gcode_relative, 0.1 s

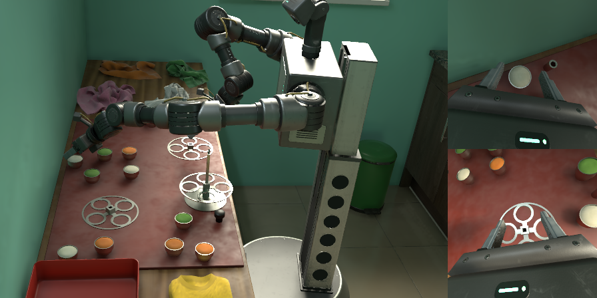R 452 -28 87, 69 17 -71, 24 -97 -1, 73. L 833 171 76, 65 -28 -70, -40 -92 0, 73. Base. Camera 321 1813 1083, 0 -87 -50, -100 -4 8

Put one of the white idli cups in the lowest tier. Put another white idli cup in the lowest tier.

T1 G91 G1 X3.7 Y-17.2 Z-1.1 A0.0 B0.0 C-3.8 S72.6
